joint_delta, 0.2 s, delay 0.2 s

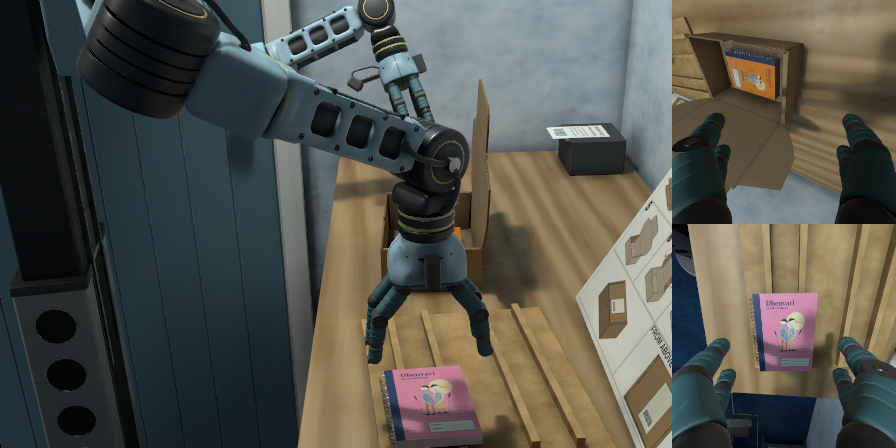R joints 31 80 -63 105 72 -62 32, 369 -407 115, 0 0 -100, 100 -9 0, 107, tips 18 -61 131, 19 62 131, -19 61 132, -19 -61 132. L joints 11 11 0 101 39 -95 -89, 492 178 176, 22 -47 -86, 18 88 -44, 112, tips 19 66 132, 19 -66 131, -19 -66 131, -19 66 131. Torso joints 870. Base. Camera 190 -1175 610, 10 91 -40, 99 -13 -5

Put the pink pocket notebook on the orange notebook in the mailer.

R488474491468484519496505t500496500i500504500m500504500r500496500 Lt500500500i500500500m500500500r500500500 B500500500
